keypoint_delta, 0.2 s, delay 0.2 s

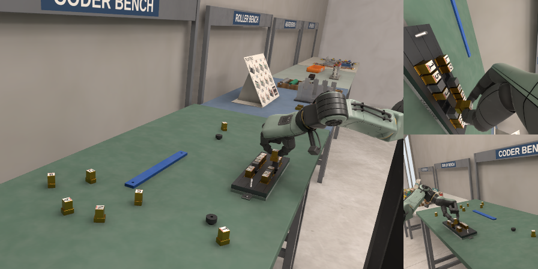R 262 379 1075, 17 79 59, -92 -8 37, 3, tips 19 40 148, 21 72 150, 9 54 76, -13 52 68. Base. Camera 1323, 3 31 95, 100 -9 0

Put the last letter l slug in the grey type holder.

R500503498502498501510499498t502514496i503487495m500500500r500500500 B500500500
